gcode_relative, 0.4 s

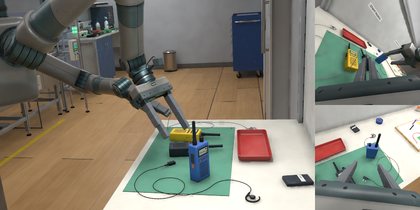R 395 -567 948, 16 -60 -78, -98 -20 -5, 76. L 509 -340 929, 17 -96 -24, -54 -29 79, 9. Camera -199 -1467 1336, 49 83 -27, 84 -53 -8

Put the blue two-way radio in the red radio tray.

T1 G91 G1 X-4.0 Y-7.3 Z-4.4 A-1.6 B0.3 C-0.2 S75.9
T2 G91 G1 X-0.2 Y0.3 Z0.6 A0.2 B0.1 C-0.1 S0.0
